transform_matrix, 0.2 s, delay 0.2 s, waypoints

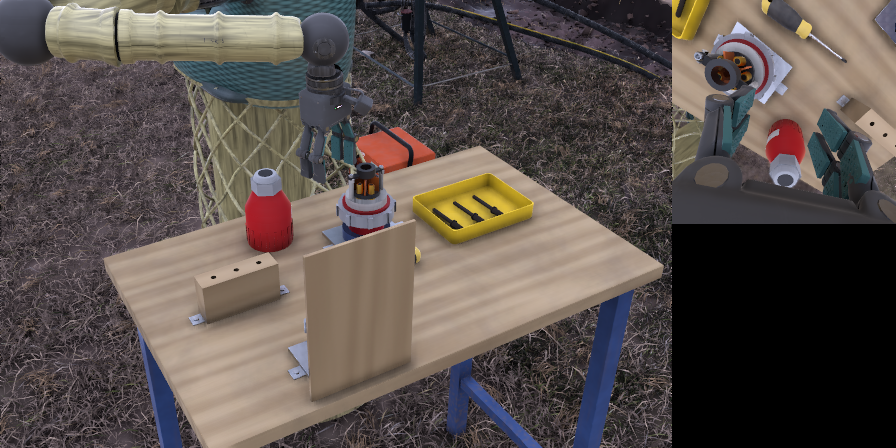R 617 -252 197, 0 2 -100, 29 -96 -1, 72. Base. Camera 1723 -943 913, -71 45 -54, 55 84 -2
matrix: 0.958 0.288 0.005 0.617 0.288 -0.958 0.017 -0.252 0.009 -0.015 -1.000 0.197; gripper: 0.072
base: 0.000 0.000 0.000

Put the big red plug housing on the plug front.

matrix: 0.781 0.625 0.004 0.593 0.625 -0.781 0.011 -0.267 0.010 -0.006 -1.000 0.196
